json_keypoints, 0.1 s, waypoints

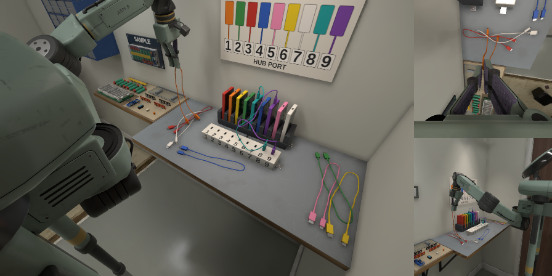R 688 228 267, 15 7 -99, -98 -9 -16, 3. Base. Camera 168 -330 534, 58 47 -66, 60 -80 -4
{"arm": {"points": [669.1, 220.2, 385.8, 699.0, 229.3, 269.3, 676.3, 227.2, 265.6]}, "base": [0.0, 0.0, 0.000]}

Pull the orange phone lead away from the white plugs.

{"arm": {"points": [656.4, 173.9, 417.3, 698.0, 182.1, 304.3, 672.9, 179.8, 297.8]}, "base": [0.2, 0.1, 0.000]}
